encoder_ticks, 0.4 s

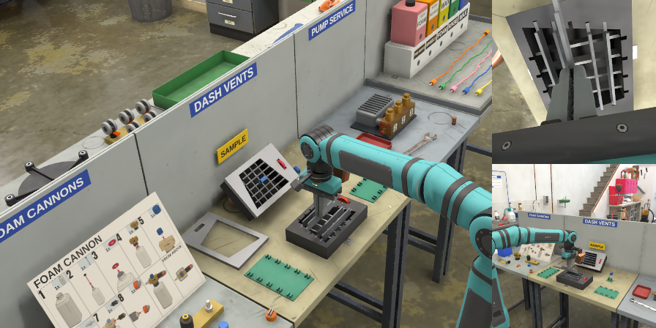R joints 0 -9 110 0 79 76, 557 -1 100, 0 1 -100, 97 24 0, 2. Camera -452 914 1234, 68 -46 -58, -60 -79 -8
2051,1942,3301,2053,2950,2911,2

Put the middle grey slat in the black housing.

2081,1958,3312,2047,2922,2883,0
